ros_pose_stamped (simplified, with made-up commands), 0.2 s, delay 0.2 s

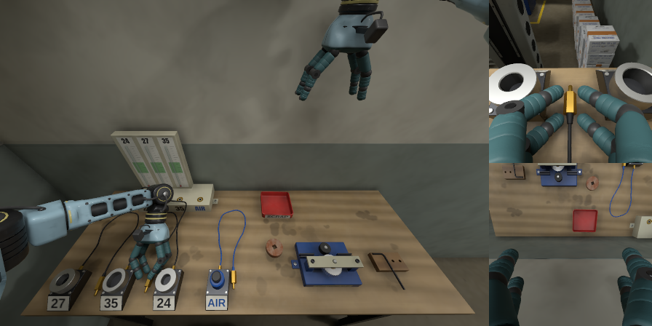R 532 -204 457, 0 0 -100, 0 100 0, 112, tips 19 -66 131, 19 66 131, -19 66 131, -19 -66 131. L 293 276 32, -81 2 -59, 3 100 0, 15, tips 19 15 131, 19 -15 131, -19 -15 131, -19 16 131. Base. Camera 139 0 582, 75 -1 -66, -1 -100 0
right_pose: {position: {x: 0.5321, y: -0.2035, z: 0.4572}, orientation: {x: 0.000, y: -1.000, z: 0.000, w: 0.001}}
right_gripper: {position: 0.1117}
right_thumb: {thumb_x: 0.0186, thumb_y: -0.0658, thumb_z: 0.1312}
right_index: {index_x: 0.0186, index_y: 0.0657, index_z: 0.1312}
right_middle: {middle_x: -0.0186, middle_y: 0.0657, middle_z: 0.1312}
right_ring: {ring_x: -0.0186, ring_y: -0.0657, ring_z: 0.1312}
left_pose: {position: {x: 0.2929, y: 0.2757, z: 0.0315}, orientation: {x: -0.014, y: -0.890, z: -0.006, w: 0.455}}
left_gripper: {position: 0.0145}
left_thumb: {thumb_x: 0.0186, thumb_y: 0.0153, thumb_z: 0.1308}
left_index: {index_x: 0.0186, index_y: -0.0154, index_z: 0.1309}
left_middle: {middle_x: -0.0186, middle_y: -0.0153, middle_z: 0.1308}
left_ring: {ring_x: -0.0186, ring_y: 0.0160, ring_z: 0.1306}
base: {forward: 0.0000, left: 0.0000, turn_left: 0.000}

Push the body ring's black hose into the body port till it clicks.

right_pose: {position: {x: 0.5323, y: -0.2035, z: 0.4570}, orientation: {x: 0.000, y: -1.000, z: 0.000, w: 0.001}}
left_pose: {position: {x: 0.2903, y: 0.2754, z: 0.0264}, orientation: {x: -0.015, y: -0.890, z: -0.007, w: 0.455}}
left_gripper: {position: 0.0127}
left_thumb: {thumb_x: 0.0186, thumb_y: 0.0134, thumb_z: 0.1308}
left_index: {index_x: 0.0186, index_y: -0.0130, index_z: 0.1309}
left_middle: {middle_x: -0.0186, middle_y: -0.0132, middle_z: 0.1308}
left_ring: {ring_x: -0.0186, ring_y: 0.0140, ring_z: 0.1306}
